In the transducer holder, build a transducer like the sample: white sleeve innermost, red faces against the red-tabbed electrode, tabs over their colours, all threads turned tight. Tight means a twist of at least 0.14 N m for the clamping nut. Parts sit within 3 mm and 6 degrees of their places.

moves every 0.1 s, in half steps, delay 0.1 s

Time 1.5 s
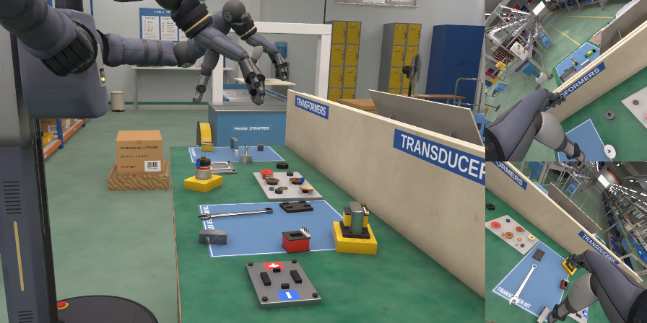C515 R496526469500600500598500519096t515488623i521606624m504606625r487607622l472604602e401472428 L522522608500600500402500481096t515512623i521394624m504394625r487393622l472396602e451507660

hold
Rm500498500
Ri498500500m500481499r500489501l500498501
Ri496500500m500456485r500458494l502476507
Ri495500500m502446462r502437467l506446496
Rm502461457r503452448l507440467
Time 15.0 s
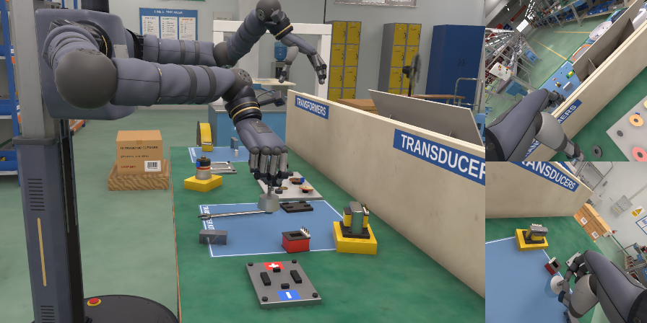C515 R518568449500600493549494413000t518536606i519554608m506545562r490543556l478542551e440515426 L547522578500600500400500502096t515512623i521394624m504394625r487393622l472396602e488507644

R508498379498538501500
R507500377497538499500
R508504379497536499500
R506516389498532501500
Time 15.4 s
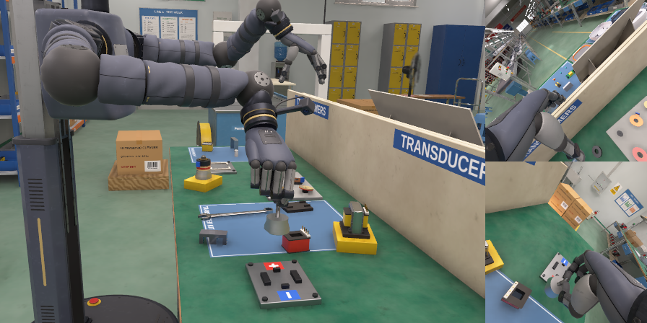C515 R519568422497600493522494403000t518536606i519554608m506545562r490543556l478542551e438514425 L547522578500600500400500502096t515512623i521394624m504394625r487393622l472396602e488507644

R507532404498528501500
R505538439497518499500e514504506
R502536474497508499500e509504504
R502520495
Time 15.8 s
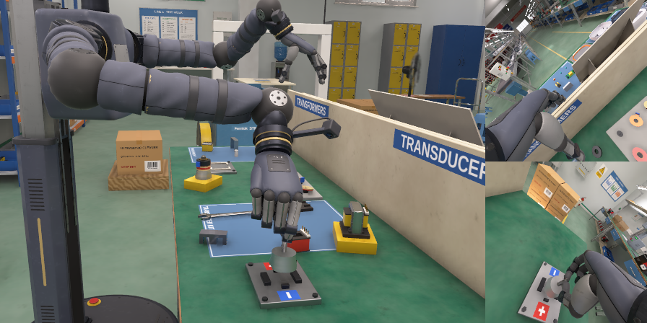C515 R520576407496600493508493401000t518536606i519554608m506545562r490543556l478542551e440516426 L547522577500600500400500502096t515512623i521394624m504394625r487393622l472396602e488507644

R499508503
hold
hold
hold
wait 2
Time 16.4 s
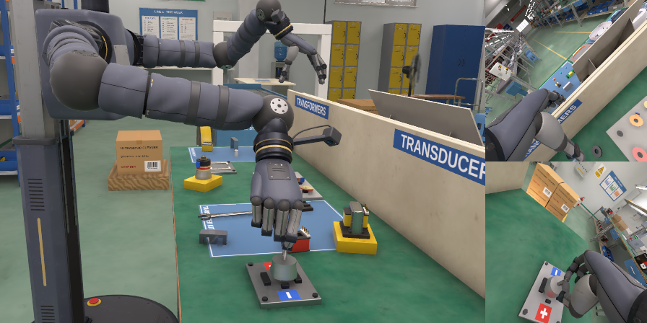C515 R520577407496600493508493401000t518536606i519554608m506545562r490543556l478542551e440516426 L547522578500600500400500502096t515512623i521394624m504394625r487393622l472396602e488507644

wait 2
R499498503501502497500
R495500503500504496500
R490502503500506496500
R492506502t501511494
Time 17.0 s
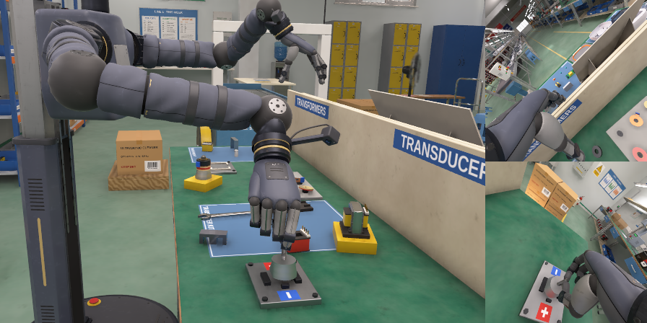C515 R519577408498600493505493400000t518536606i519554608m506545562r490543556l478542551e439516426 L547522578500600500400500502096t515512623i521394624m504394625r487393622l472396602e488507644

R498510501
R500512500
R500510500
hold
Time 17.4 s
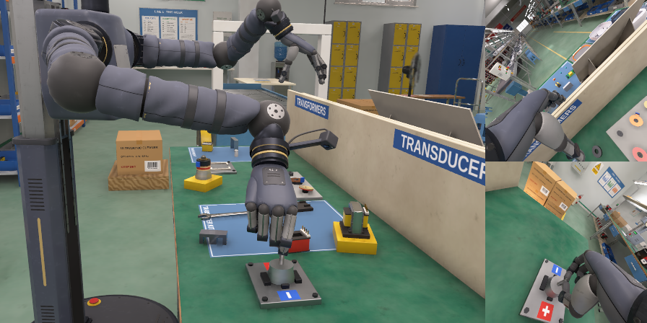C515 R519580407498600493504493400000t518536606i519554608m506545562r490543556l478542551e440517426 L547522578500600500400500502096t515512623i521394624m504394625r487393622l472396602e488507644

hold
Rt501508496i502491494
Rt500502499i500497499
Rt500499500i500501500
Rt500498500i500502500
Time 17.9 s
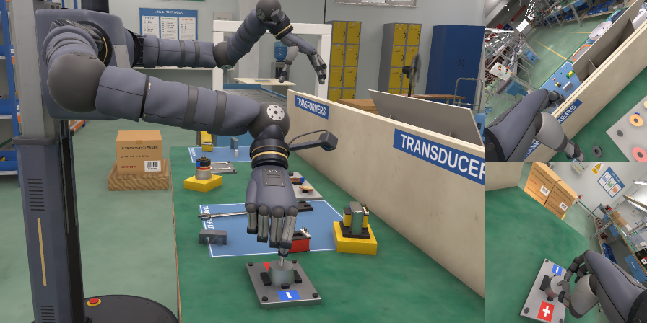C515 R519580407499600493504493400000t518536606i519554608m506545562r490543556l478542551e440517426 L547522578500600500400500502096t515512623i521394624m504394625r487393622l472396602e488507644

Rt500496500i499503499
Rt500495500i499505499m500500501
Rt500494502i499510500m500499505r500498503l500499501
Rt500497500i499507500m500499506r500498507l501498505
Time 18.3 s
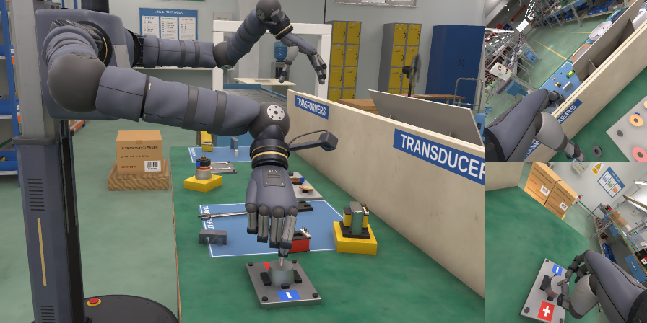C515 R519580408498600493504493400008t518530606i518561608m506545564r490542557l478542551e440517426 L547522578500600500400500502096t515512623i521394624m504394625r487393622l472396602e488507644

Rt500499500m500500506r500498506l500499504
Rm500500506r500500502l501498504
Rm500499505r500500502l500499504
hold
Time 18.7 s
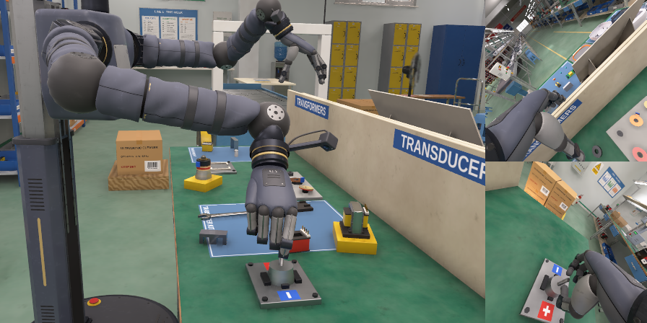C515 R519580408498600493505493400011t518529606i517565608m506544572r490541562l479539557e440517426 L547522578500600500400500502096t515512623i521394624m504394625r487393622l472396602e488507644

R500496500m500500502r500500502l500500502
R500482500r500500502l501500501
R498468510502498499500r500500502
R495464543502488499500
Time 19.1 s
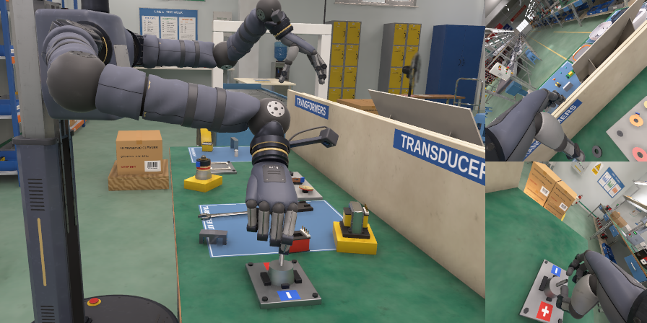C515 R519576408499600493505493400011t518529606i517565608m506544574r490540565l479539559e439516425 L547522578500600500400500502096t515512623i521394624m504394625r487393622l472396602e488507644

R492468576500476500500
R490482604500470500500
R489498618500466500500
R489508623503464501500e509502504
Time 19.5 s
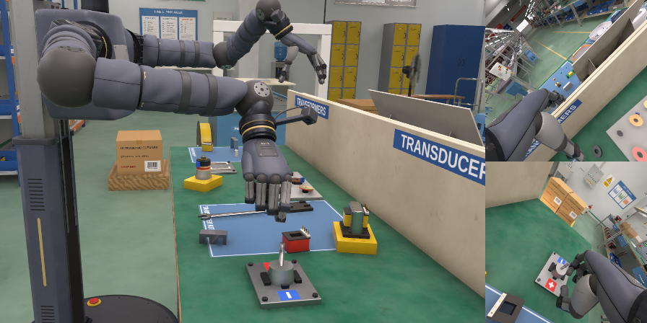C515 R517572430501600493527493404011t518529606i517565608m506544574r490540566l479539559e436515424 L547522578500600500400500502096t515512623i521394624m504394625r487393622l472396602e488507644

R490510624503464501500
R490506624503464501500
R488508625503464501500
R489508623503464501500
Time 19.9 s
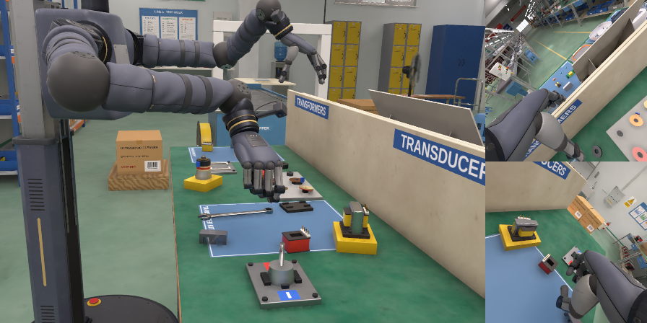C515 R515574457502600495552494415011t518529606i517565608m506544574r490540566l479539559e441518427 L547522578500600500400500502096t515512623i521394624m504394625r487393622l472396602e488507644

R489508623501464502500e543516523
R489508623501462502500e549518529
R491508624503462501500e552522536
R490508624503464501500e556526543
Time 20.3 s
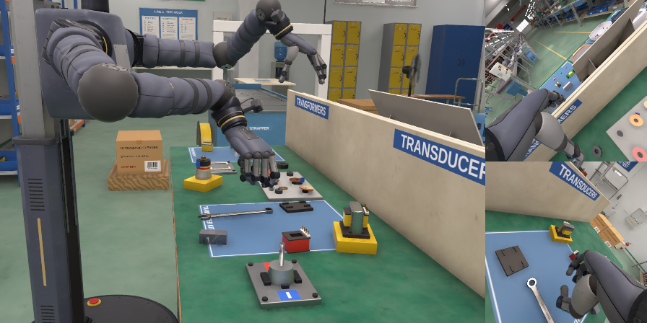C515 R512576485503600496574496433011t518529606i517565608m506544574r490540566l479539559e452523433 L547522578500600500400500502096t515512623i521394624m504394625r487393622l472396602e488507644

R489506623501464502500e560524550
R489508623501464502500e561524557
R489508623502464499500e557526563
R489508623503464501500e555522568
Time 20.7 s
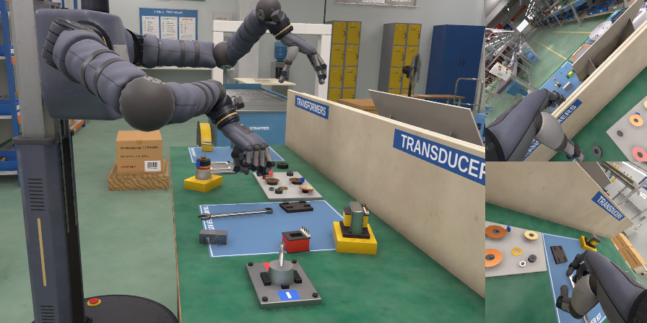C515 R510577513503600497590496456011t518529606i517565608m506544574r490540566l479539559e465528446 L547522578500600500400500502096t515512623i521394624m504394625r487393622l472396602e488507644

R489508623501464502500e554520574
R490506624501464502500e552518579
R489508623501464502500e546514582
R489506623503464501500e540512583
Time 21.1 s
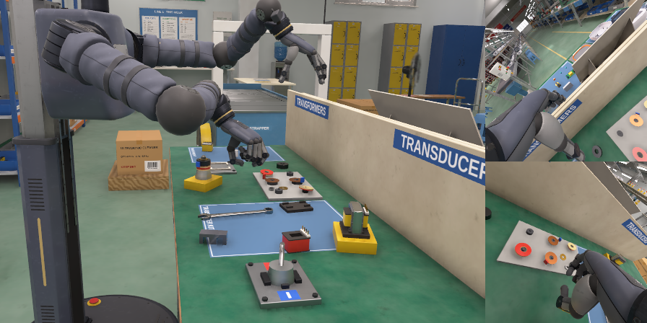C515 R507579540502600498598498483011t518529606i517565608m506544574r490540566l479539559e477532464 L547522578500600500400500502096t515512623i521394624m504394625r487393622l472396602e488507644

R489506623503464501500e534510584
R489506623500464500500e530506590
R489506623500464500500e525504588
R490508624503464501500e519502589
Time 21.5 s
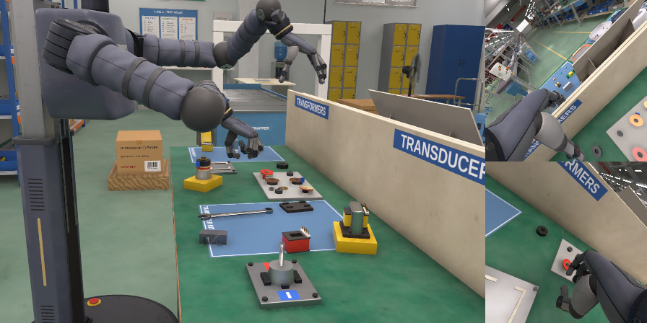C515 R505581568502600499599498510011t518529606i517565608m506544574r490540566l479539559e484534484 L547522578500600500400500502096t515512623i521394624m504394625r487393622l472396602e488507644

R491508624503464501500e513500588
R490508622501464502500e509498588
R488508621501464502500e504496590
R489506623502464499500e497496591
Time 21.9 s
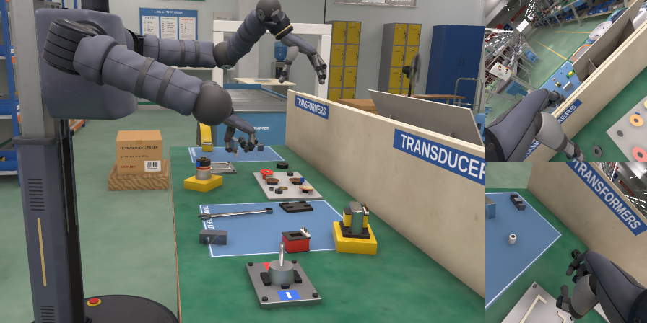C515 R502583595500600499593500537011t518529606i517565608m506544574r490540566l479539559e486533505 L547522578500600500400500502096t515512623i521394624m504394625r487393622l472396602e488507644

R490506622502464499500e491494592
R491506615501466502500e486494586
R493506600501470502500e483494576
R494504571503478501500
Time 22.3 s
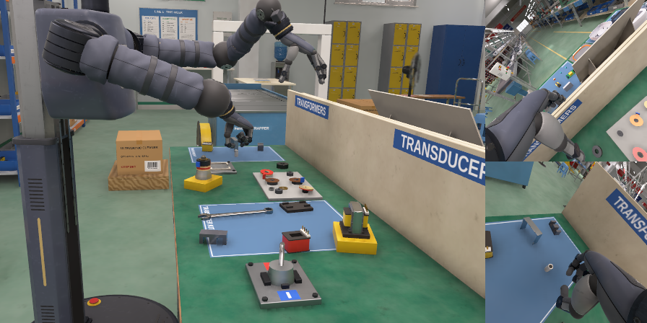C515 R500584621500600499580501560011t518529606i517565608m506544574r490540566l479539559e483531525 L547522578500600500400500502096t515512623i521394624m504394625r487393622l472396602e488507644

R497502542502488499500
R500500518
hold
hold
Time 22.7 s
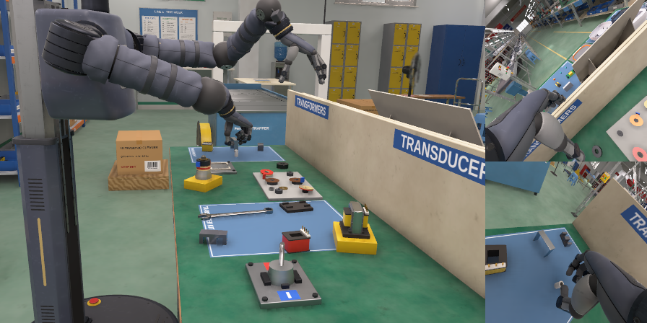C515 R500584627500600500576500564011t518529606i517565608m506544574r490540566l479539559e482531530 L547522578500600500400500502096t515512623i521394624m504394625r487393622l472396602e488507644

hold
hold
R501500497500498500500
hold
R500504500
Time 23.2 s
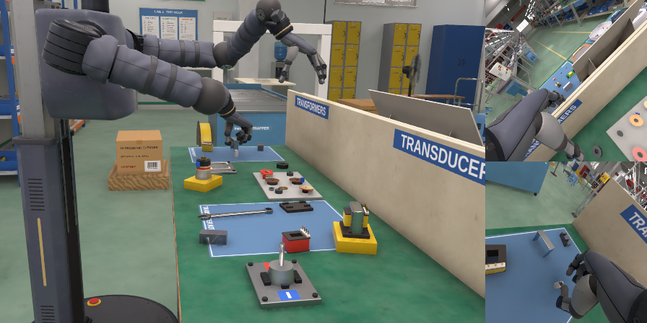C515 R500584626500600500576500565011t518529606i517565608m506544574r490540566l479539559e482531529 L547522578500600500400500502096t515512623i521394624m504394625r487393622l472396602e488507644

R500510500e495514498
R499520498e489528497
R500528496e487530497
R501526497
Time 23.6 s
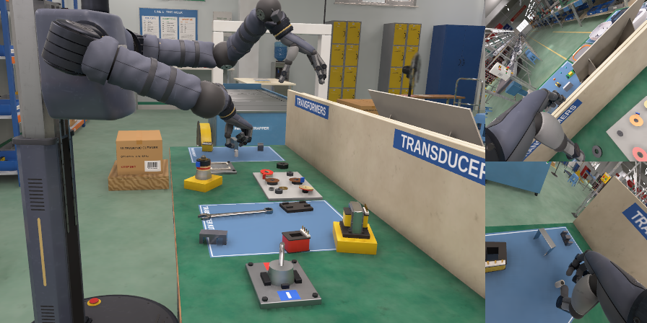C515 R500588626500600500576500565011t518529606i517565608m506544574r490540566l479539559e480536529 L547522578500600500400500502096t515512623i521394624m504394625r487393622l472396602e488507644

R500520500
R498514501
hold
hold
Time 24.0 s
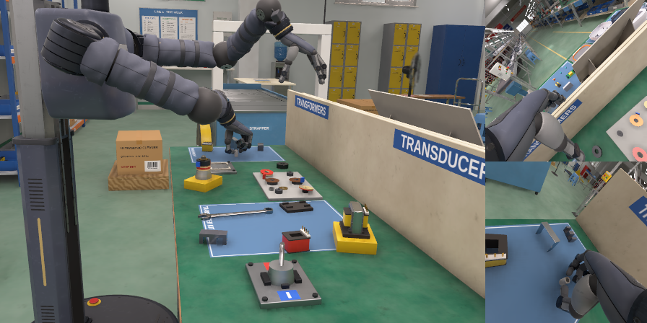C515 R500592626500600500576500565011t518529606i517565608m506544574r490540566l479539559e479538529 L547522578500600500400500502096t515512623i521394624m504394625r487393622l472396602e488507644

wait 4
Rt500505500i501495500
hold
Ri501495500
Rt500502500i500495500
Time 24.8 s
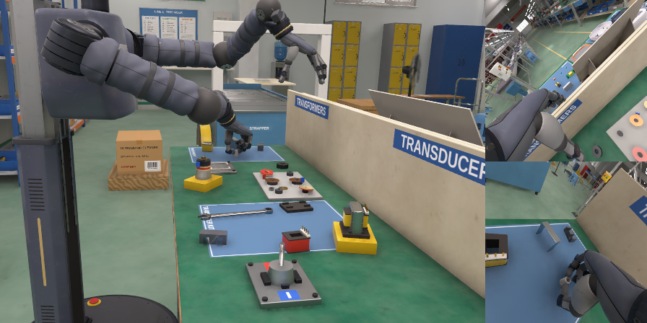C515 R500592626500600500576500565004t518533606i518561608m506544574r490540566l479539559e479538529 L547522578500600500400500502096t515512623i521394624m504394625r487393622l472396602e488507644

Ri500495500
Rt500498499i500499499
Rt500501498i500498498m500500499r500500499l500500499
Rt501504497i501497497m500500497r500500497l500500497
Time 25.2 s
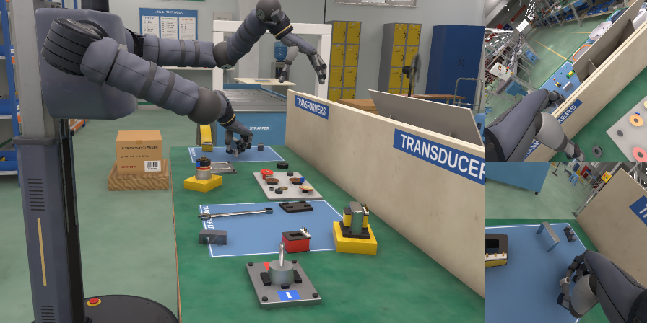C515 R500591626500600500576500565004t517532606i518558608m506544574r490540566l479539559e479538529 L547522578500600500400500502096t515512623i521394624m504394625r487393622l472396602e488507644

R500496500t501505498i501496498
R500490500t500505498i501495498m500500497r500500497l501500497
R501480497t500505499i501494498m500500497r500500497
R501472493m500500497l501501498
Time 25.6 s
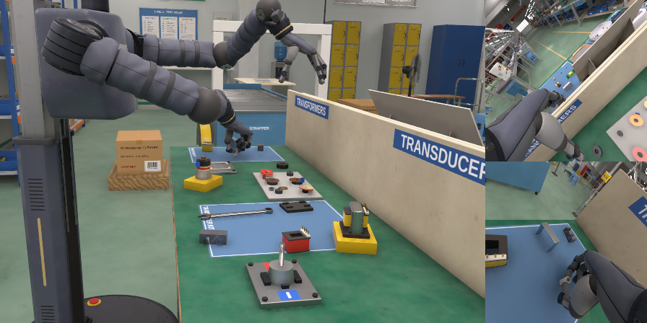C515 R500590626500600500576500565001t518534605i519558607m506544570r490540562l479539556e480537528 L547522578500600500400500502096t515512623i521394624m504394625r487393622l472396602e488507644

R502470470m500500497r500500497l500500498
R506470432m500500497l500500498
R512476400m500500497r499501497l500500498e528494400
R511484382500500500500e521494384
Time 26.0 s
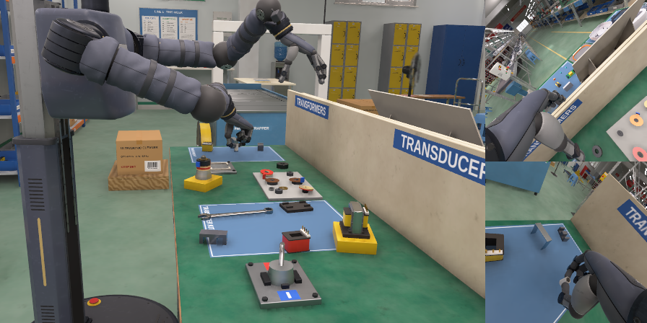C515 R501583616500600500576500565001t518534606i519557608m507544566r491540559l479539553e484535515 L547522578500600500400500502096t515512623i521394624m504394625r487393622l472396602e488507644

R511490377500500500500m500500497l500501499e511494377
R511490377e501492376
R511492377500500500500m500501498r500501499l500501499e492490378
R511492377499500498500e482486377
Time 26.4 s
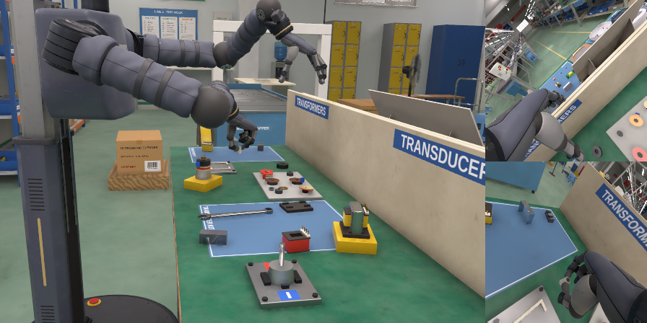C515 R504581589501600501576499565001t518534606i519557608m507544563r490541557l479540552e485534487 L547522578500600500400500502096t515512623i521394624m504394625r487393622l472396602e488507644

R510492376e471484378
R510492376500500500500r500501499l500501500e461478381
R511492377e451474383
R512492379500500500500e443470390
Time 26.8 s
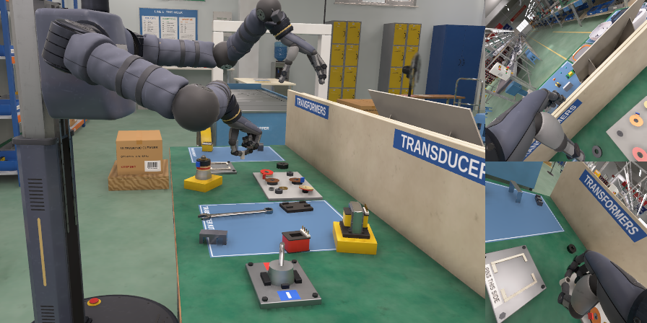C515 R506579561502600501576497565002t518534606i519557608m507545563r490542556l478541551e476529461 L547522578500600500400500502096t515512623i521394624m504394625r487393622l472396602e488507644

R512492379e435468396
R511492377499500498500e427462402
R511490377e421462412
R511492377e414466420
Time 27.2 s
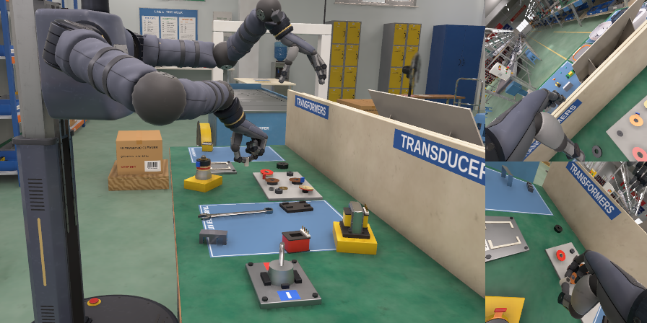C515 R509577534504600501576496565002t518534606i519557608m507545563r490543556l478542551e460521439 L547522578500600500400500502096t515512623i521394624m504394625r487393622l472396602e488507644

R512492379e417464435
R512490379500500500500e418462445
R512490379e417466453
R511492377499500498500e424474465
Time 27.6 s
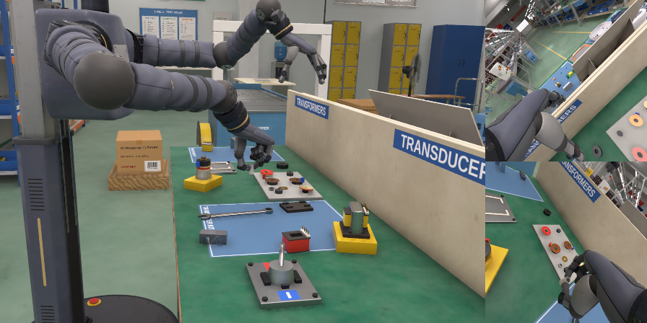C515 R511575507504600501576496565002t518534606i519557608m507545563r490543556l478542551e441514426 L547522578500600500400500502096t515512623i521394624m504394625r487393622l472396602e488507644

R511492377e429474471
R511492377
R512492379
R512492379501498497500
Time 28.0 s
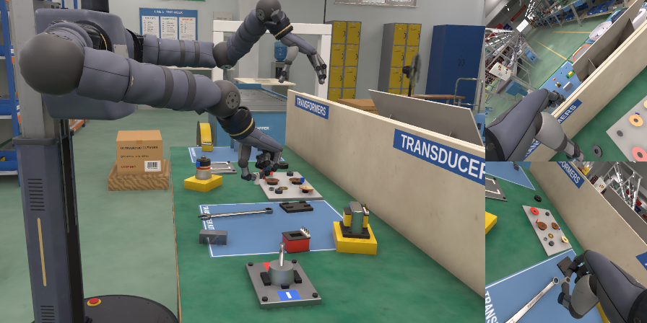C515 R514573479505600501576496564002t518534606i519557608m507545563r490543556l478542551e427509421 L547522578500600500400500502096t515512623i521394624m504394625r487393622l472396602e488507644

R512492379
R511492377
R511490377
R512490379499500498500
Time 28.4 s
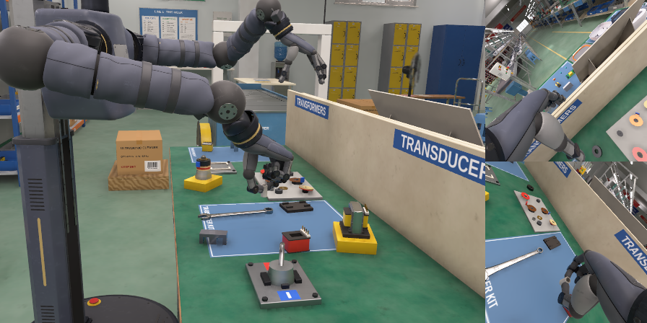C515 R517571452506600502576494565002t518534606i519557608m507545563r490543556l478542551e421508420 L547522578500600500400500502096t515512623i521394624m504394625r487393622l472396602e488507644

R512492379
R512492379
R512494384
R511500391499500498500e542506508
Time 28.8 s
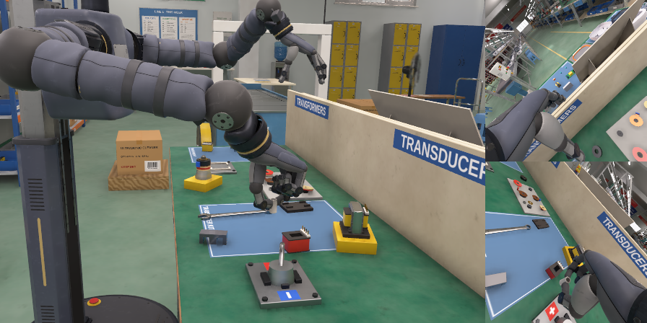C515 R519569425507600502576493565002t518534606i519557608m507545563r490543556l478542551e425509421 L547522578500600500400500502096t515512623i521394624m504394625r487393622l472396602e488507644

R507508413
R504514446
R501514475
R500506491
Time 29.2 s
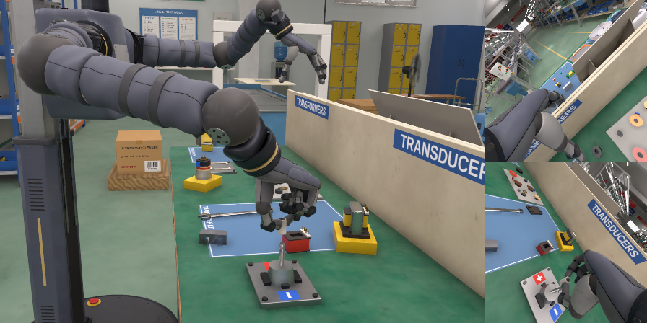C515 R521571409508600502576493565002t518534606i519557608m507545563r490543556l478542551e432511422 L547522578500600500400500502096t515512623i521394624m504394625r487393622l472396602e488507644

hold
hold
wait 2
R500502500501500502500
R501504497502500504500
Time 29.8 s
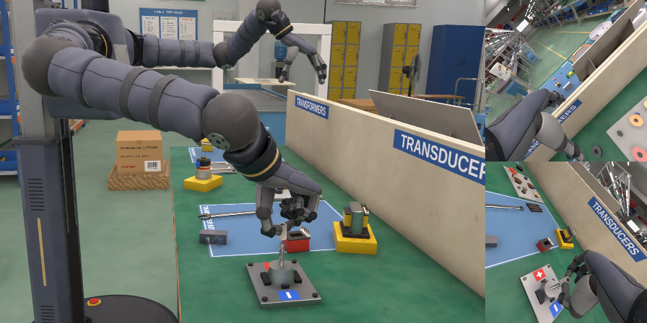C515 R521572408507600502576493565002t518534606i519557608m507545563r490543556l478542551e432511423 L547522578500600500400500502096t515512623i521394624m504394625r487393622l472396602e488507644

R501506497502500504500
R502508499
R500510500
R500510500
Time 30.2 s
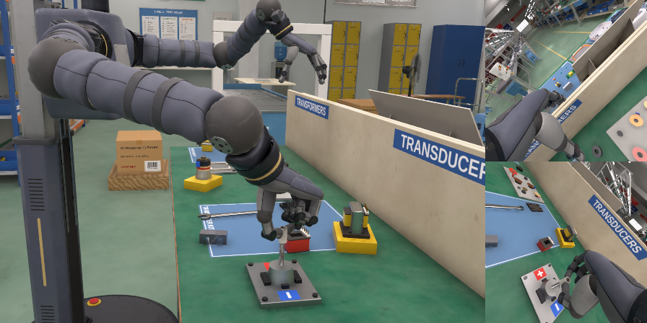C515 R521574408505600503576494565002t518534606i519557608m507545563r490543556l478542551e434512423 L547522578500600500400500502096t515512623i521394624m504394625r487393622l472396602e488507644

R500510500
R500510500
R500510500
R500510500
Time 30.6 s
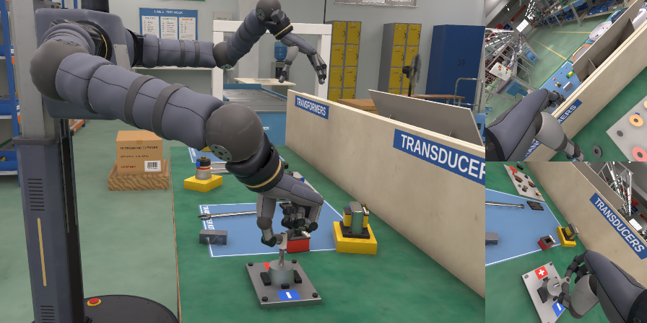C515 R521576408506600503576494565002t518534606i519557608m507545563r490543556l478542551e435513423 L547522578500600500400500502096t515512623i521394624m504394625r487393622l472396602e488507644

R498510501
R498510501
R500510500
R500510500
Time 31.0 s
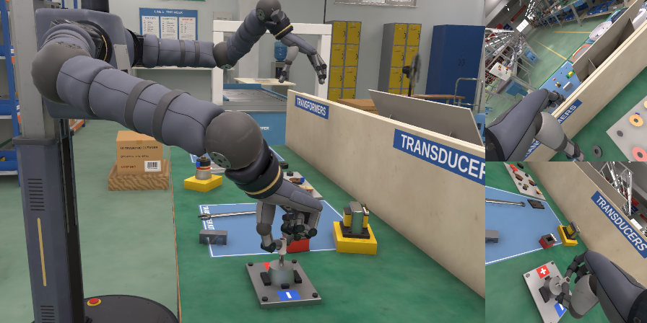C515 R521578408506600503576494565002t518534606i519557608m507545563r490543556l478542551e435514424 L547522578500600500400500502096t515512623i521394624m504394625r487393622l472396602e488507644

R500510500
R500510500
R501510502
R501510502
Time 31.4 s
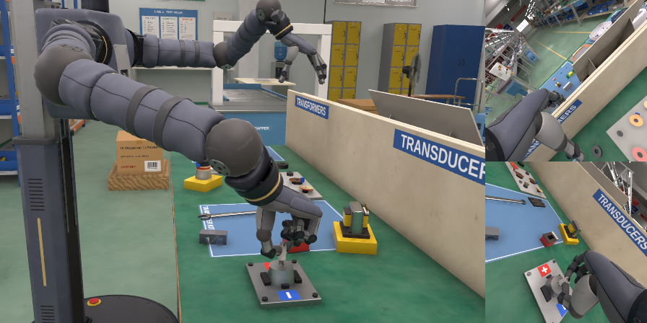C515 R521581408506600503576494565002t518534606i519557608m507545563r490543556l478542551e436515424 L547522578500600500400500502096t515512623i521394624m504394625r487393622l472396602e488507644

R500510500
R500510500
R498508501
hold
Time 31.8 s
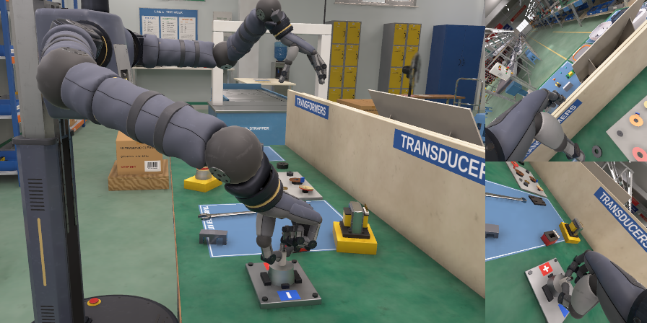C515 R521583408506600503576494565002t518534606i519557608m507545563r490543556l478542551e436516424 L547522578500600500400500502096t515512623i521394624m504394625r487393622l472396602e488507644

hold
R500502500
hold
Rt501504499i501495498
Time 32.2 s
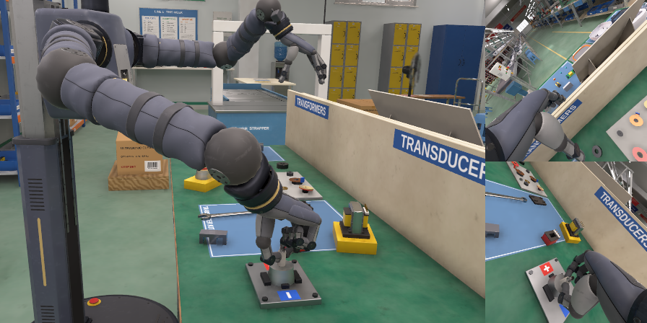C515 R521583408506600503576494565002t518534606i519557608m507545563r490543556l478542551e436516424 L547522578500600500400500502096t515512623i521394624m504394625r487393622l472396602e488507644

Rt500501499i500498499
Rt500499500i500501500
Rt500497500i500502500
Rt500496501i500503500
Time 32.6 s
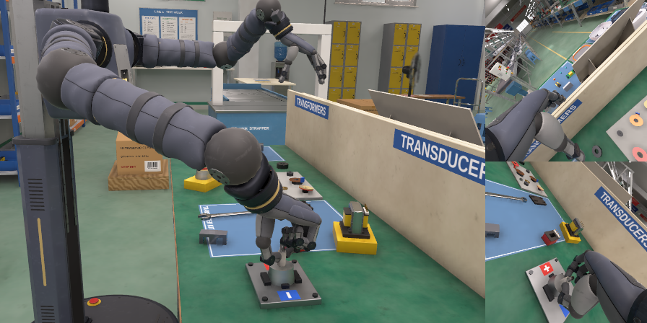C515 R521583408506600503576494565004t518533606i519559608m507545563r490543556l478542551e436516424 L547522578500600500400500502096t515512623i521394624m504394625r487393622l472396602e488507644

Rt500495502i500504500
Rt499489500i498512500m500499505r500500503l501498502
Rt498488501i498515500m500499506r500499504l501497503
Rt498490501i498512500m500500506r500498507l500498505
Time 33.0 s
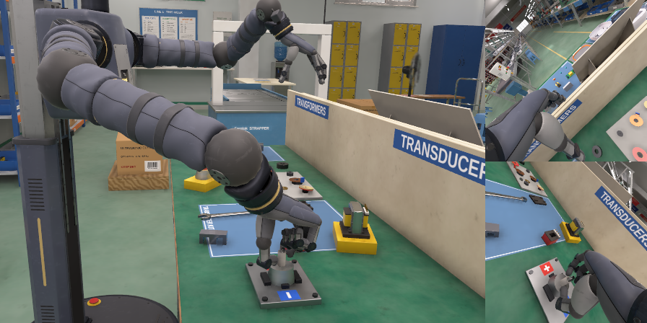C515 R521583408506600503576494565021t517522607i517571608m507544567r490542559l479540553e436516424 L547522578500600500400500502096t515512623i521394624m504394625r487393622l472396602e488507644

Rt499496500m500500506r500499504
Rt499499499m500500505r500501503l501500503
Rt500500499r500500502l501500502
Rm500500502r500500502
